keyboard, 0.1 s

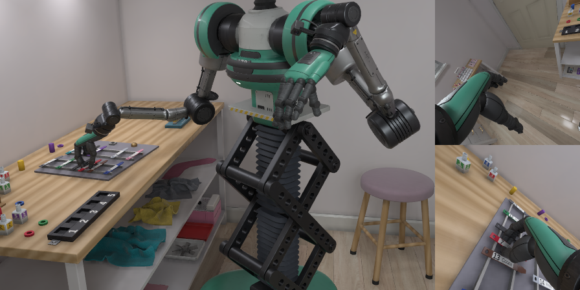R -479 551 1510, -4 100 2, -94 -4 34, 9, tips 15 35 124, 24 60 125, 6 59 125, -10 40 64, -21 39 58. L 158 243 916, 0 100 0, 79 0 62, 96, tips 15 12 123, 21 -106 124, 4 -106 125, -13 -107 122, -28 -104 102. Base. Camera 576, -1 31 95, 100 4 0

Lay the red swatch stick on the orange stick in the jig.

R> r5 x9 ring 0 0 -2 little 0 0 -1
